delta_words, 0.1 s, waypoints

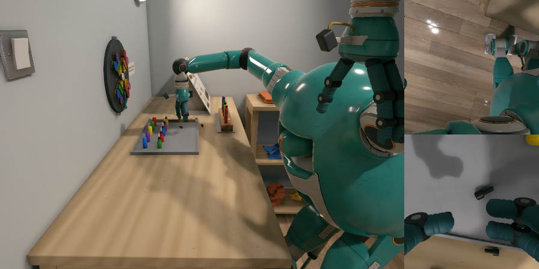R -84 390 1225, 2 100 1, -30 0 95, 27, tips 0 -24 130, 12 20 131, -12 20 131. L 237 132 433, 0 100 0, -25 0 97, 126, tips 0 75 145, 12 -74 147, -12 -74 147. Base. Camera 441, 0 35 94, 100 0 0

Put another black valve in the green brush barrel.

R right 1 cw 8 close 4t500502499i500499500m500499500 L right 0 tipaway 0 B500500500
